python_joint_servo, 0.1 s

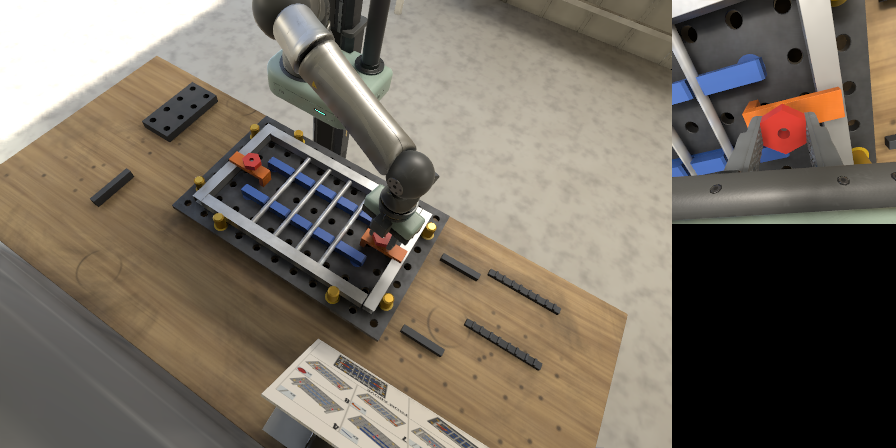R joints -22 55 53 74 -44 73 -94, 440 478 100, 0 -2 -100, 17 99 -2, 37. Torso joints 521. Base. Camera 829 557 807, -44 -22 -87, -55 83 7
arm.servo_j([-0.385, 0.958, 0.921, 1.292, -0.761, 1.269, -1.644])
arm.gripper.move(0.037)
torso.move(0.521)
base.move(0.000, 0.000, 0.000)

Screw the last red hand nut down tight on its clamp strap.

arm.servo_j([-0.423, 0.916, 0.830, 1.299, -0.684, 1.231, -1.237])
arm.gripper.move(0.000)
